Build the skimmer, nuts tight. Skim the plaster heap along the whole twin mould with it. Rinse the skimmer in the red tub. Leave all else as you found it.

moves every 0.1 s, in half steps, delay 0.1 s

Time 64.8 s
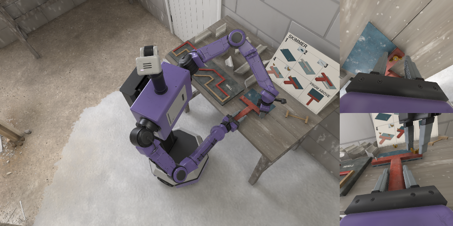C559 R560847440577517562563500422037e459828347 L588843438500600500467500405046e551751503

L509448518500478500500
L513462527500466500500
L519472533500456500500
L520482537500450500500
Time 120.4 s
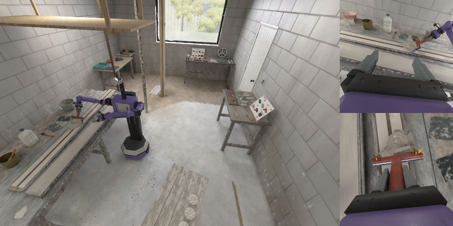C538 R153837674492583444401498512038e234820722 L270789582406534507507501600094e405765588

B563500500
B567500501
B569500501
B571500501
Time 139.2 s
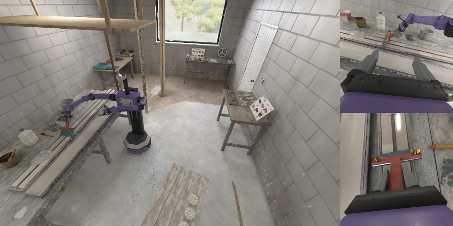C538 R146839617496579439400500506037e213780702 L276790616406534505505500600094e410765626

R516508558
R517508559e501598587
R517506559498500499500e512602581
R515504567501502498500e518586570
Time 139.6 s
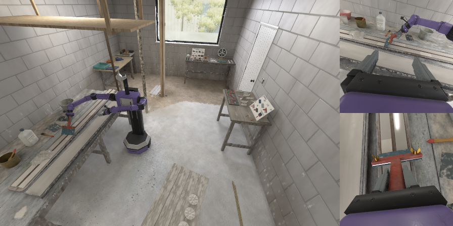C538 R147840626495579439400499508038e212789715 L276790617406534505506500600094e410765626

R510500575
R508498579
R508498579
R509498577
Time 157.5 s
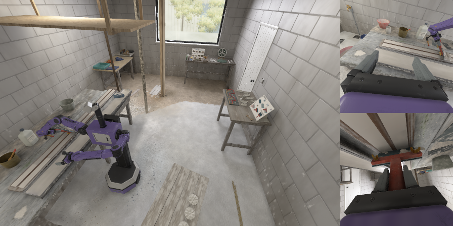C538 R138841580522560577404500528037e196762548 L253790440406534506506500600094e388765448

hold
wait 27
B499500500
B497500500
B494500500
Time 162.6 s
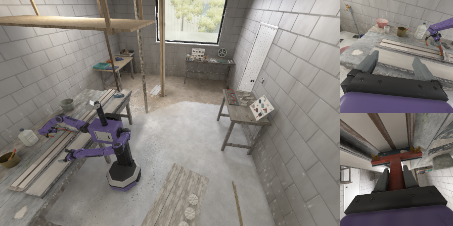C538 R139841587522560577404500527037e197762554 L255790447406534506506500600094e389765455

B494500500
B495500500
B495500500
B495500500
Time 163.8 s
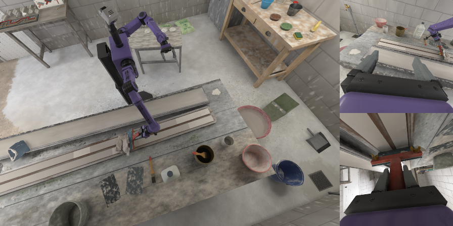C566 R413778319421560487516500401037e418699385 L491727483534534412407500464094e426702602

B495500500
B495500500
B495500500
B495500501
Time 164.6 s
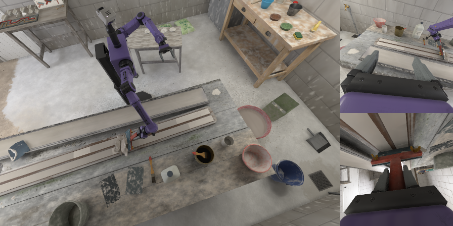C566 R409778318421560487516500401037e414699384 L486727482534534413407500464094e422702600

B497500500
B497500500
B497500500
B497500500
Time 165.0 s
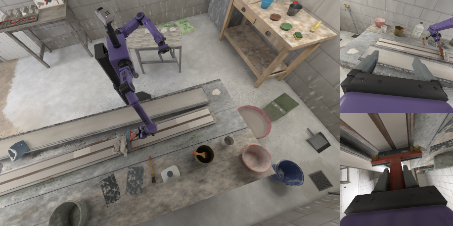C566 R407778318421560487516500401037e412699384 L485727481534534413407500464094e421702600

hold
B499500500
B499500500
hold
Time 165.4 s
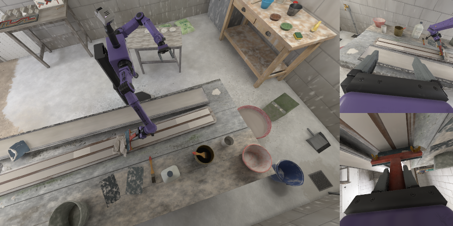C566 R407778318421560487516500401037e412699384 L484727481534534413407500464094e420702600

B499500500
hold
B498500500
B496500500
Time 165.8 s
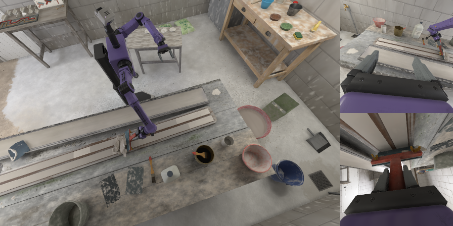C566 R406778318421560487516500401037e411699384 L484727481534534413407500464094e420702600

B496500500
hold
hold
B499500501
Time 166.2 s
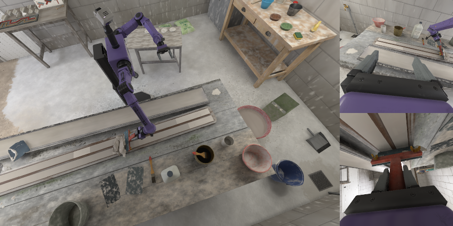C566 R405778317421560487516500401037e410699383 L482727481534534413407500464094e418702599

hold
B498500500
hold
R497500500501500499500 B498500500
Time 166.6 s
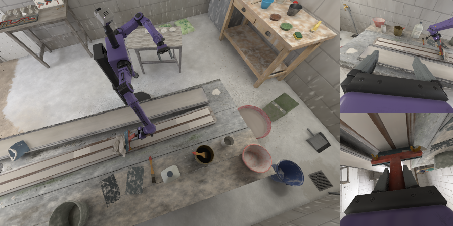C566 R405778317421560487516500401037e410699383 L482727481534534413407500464094e418702599

B498500500
R496502499 B497500500
B497500500
B496500500
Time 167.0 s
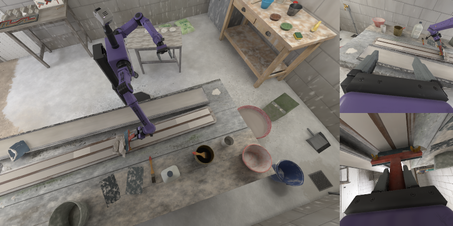C566 R404778317421560487516500401037e409699383 L482727480534534413407500463094e417702599

B496500500
B496500500
B496500500
B495500500
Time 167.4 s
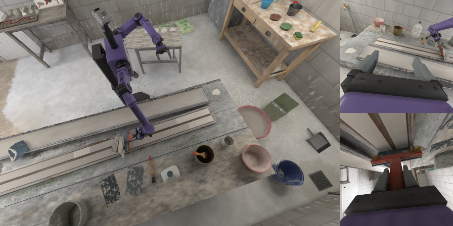C566 R402778316421560487516500401037e407699382 L480727480534534413407500463094e415702599

B495500500
B495500501
B495500501
B495500500
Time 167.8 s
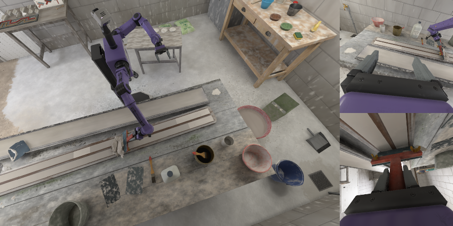C566 R400778316421560487516500401037e405699382 L478727479535534413407500463094e413702598

B495500500
B495500500
B494500500
B494500500
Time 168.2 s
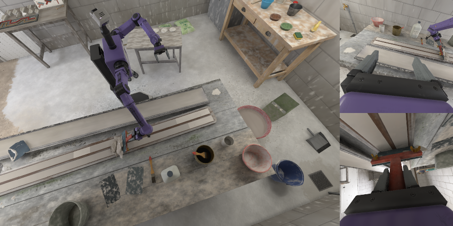C566 R398778315421560487516500401037e403699381 L476727479535534413407500463094e411702597

B495500500
B495500500
B494500500
B494500501
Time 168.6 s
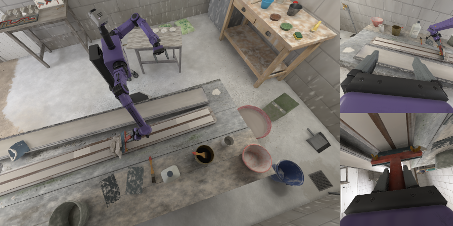C566 R396778314421560487516500401037e401699381 L474727478535534413407500463094e409702597

B495500501
B495500500
B495500500
B495500500
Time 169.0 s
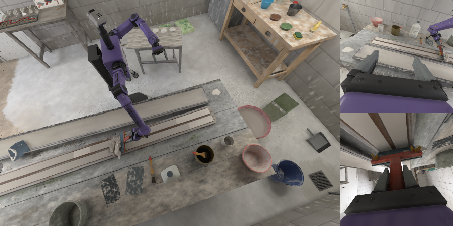C566 R394778314421560487516500401037e399699380 L471727478535534413407500463094e407702596

B495500500
B495500500
B496500500
B496500500
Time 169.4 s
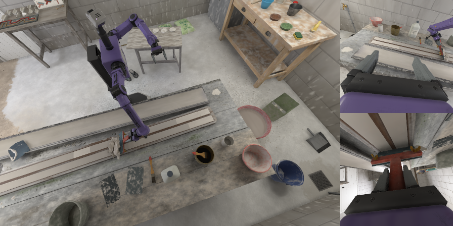C566 R392778313421560487516500401037e397699379 L469727477535534413407500463094e404702596

B496500500
B496500500
B497500500
B497500500
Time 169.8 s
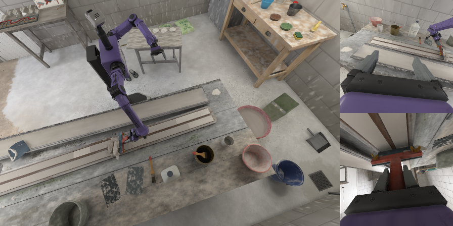C566 R391778313421560487516500401037e396699379 L468727477535534413407500463094e403702595

B497500500
hold
B498500500
hold
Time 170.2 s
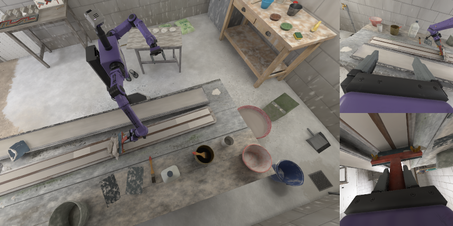C566 R390778313421560487516500401037e395699379 L467727477535534413407500463094e402702595

B498500500
hold
hold
hold
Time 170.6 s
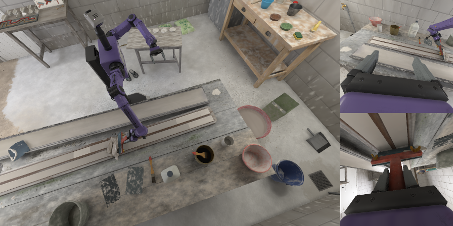C566 R389778312421560487516500401037e394699378 L466727476535534413407500463094e401702595

B498500500
B496500500
hold
hold
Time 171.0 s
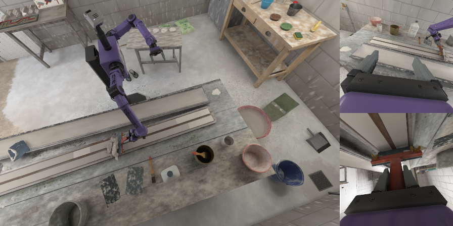C566 R388778312421560487516500401037e393699378 L465727476535534413407500463094e400702594

hold
hold
B499500501
B498500501
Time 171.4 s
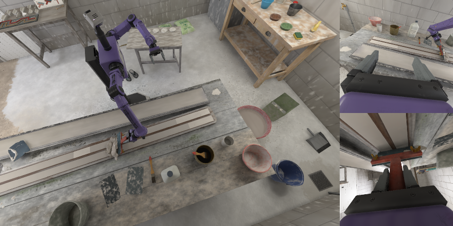C566 R388778312421559487516500401037e393699378 L465727476535534413407500463094e400702594

B497500501
hold
B497500500
B497500499
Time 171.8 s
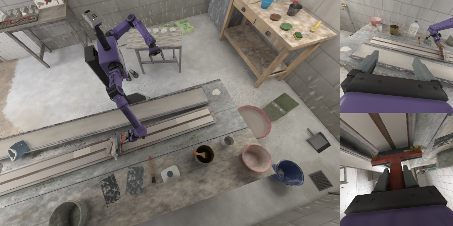C566 R388778312421560486517500401037e392699378 L464727476535534413407500463094e399702594

B496500499
B496500500
B496500500
B496500500
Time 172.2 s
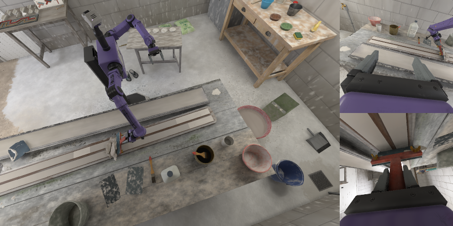C566 R386778311421560486517500401037e391699377 L463727475535534413407500463094e398702594

B496500500
B496500501
B495500500
B495500500
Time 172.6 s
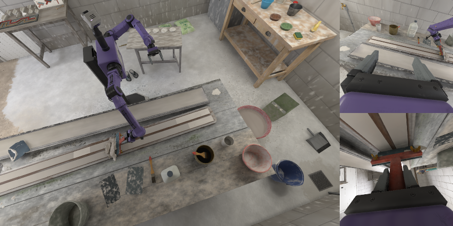C566 R385778311421560486517500401037e389699377 L461727475535534413407500463094e396702593

B495500500
B495500500
B494500500
B494500500
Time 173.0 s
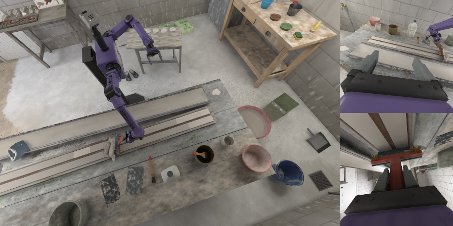C566 R382778310421560486517500401037e387699376 L459727474535534413407500463094e394702593

B494500501
B495500501
B495500500
B494500500
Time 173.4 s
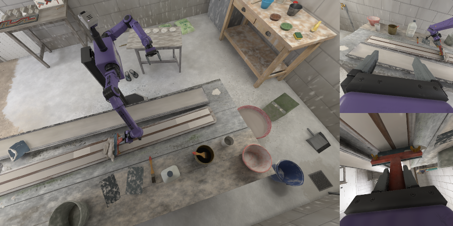C566 R380778310421560486517500401037e385699376 L456727474535534413407500463094e391702592

B494500500
B495500500
B495500500
B495500500
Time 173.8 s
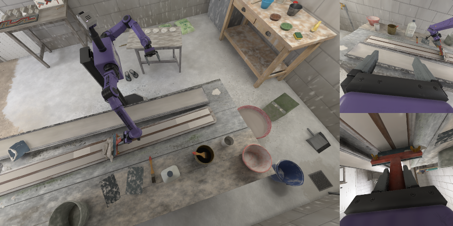C566 R378778309421560486517500401037e383699375 L454727473535534413407500463094e389702591

B495500500
B495500500
B495500500
B495500501
